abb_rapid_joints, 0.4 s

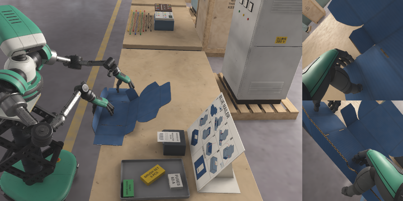R joints 65 38 -63 119 38 -82 52, 493 -41 17, 0 1 -100, 96 29 0, 81, tips 15 -1 124, 21 95 126, 4 95 125, -13 95 122, -28 96 107. L joints 57 40 -41 98 39 -81 36, 605 203 18, -5 0 -100, -100 2 5, 68, tips 15 -6 124, 21 -89 126, 4 -89 125, -13 -88 122, -27 -90 109. Torso joints 204. Base. Camera 744 -1351 1012, 2 83 -56, 100 0 4
T_ROB_R: MoveAbsJ [64.7,38.1,-63.4,118.6,37.7,-82.0,52.5], vmax, fine, tool0;
T_ROB_R: g_MoveTo 81.2;
T_ROB_R: Set_thumb [15.1,-1.1,123.9];
T_ROB_R: Set_index [20.5,95.0,125.8];
T_ROB_R: Set_middle [3.6,95.3,124.9];
T_ROB_R: Set_ring [-12.5,95.4,121.8];
T_ROB_R: Set_little [-27.9,95.6,106.8];
T_ROB_L: MoveAbsJ [57.0,40.4,-41.3,97.6,39.5,-80.8,35.5], vmax, fine, tool0;
T_ROB_L: g_MoveTo 68.3;
T_ROB_L: Set_thumb [14.9,-5.5,124.5];
T_ROB_L: Set_index [21.1,-88.7,125.7];
T_ROB_L: Set_middle [4.0,-89.1,125.1];
T_ROB_L: Set_ring [-12.7,-88.4,121.9];
T_ROB_L: Set_little [-27.2,-90.1,108.9];
Set_torso [204.3];
Set_base [0.0,0.0,0.0];

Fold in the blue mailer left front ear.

T_ROB_R: MoveAbsJ [63.6,37.6,-64.2,117.1,36.9,-80.9,52.3], vmax, fine, tool0;
T_ROB_R: g_MoveTo 80.2;
T_ROB_R: Set_thumb [15.2,-1.1,124.6];
T_ROB_R: Set_middle [4.2,93.5,125.4];
T_ROB_R: Set_ring [-12.5,95.6,121.7];
T_ROB_R: Set_little [-27.9,95.7,106.7];
T_ROB_L: MoveAbsJ [56.1,43.3,-34.0,100.2,48.9,-81.9,35.2], vmax, fine, tool0;
T_ROB_L: g_MoveTo 64.1;
T_ROB_L: Set_thumb [15.0,-5.4,124.4];
T_ROB_L: Set_index [21.0,-87.3,125.7];
T_ROB_L: Set_middle [4.3,-83.4,125.6];
T_ROB_L: Set_ring [-12.6,-87.7,121.9];
T_ROB_L: Set_little [-27.1,-90.1,108.9];
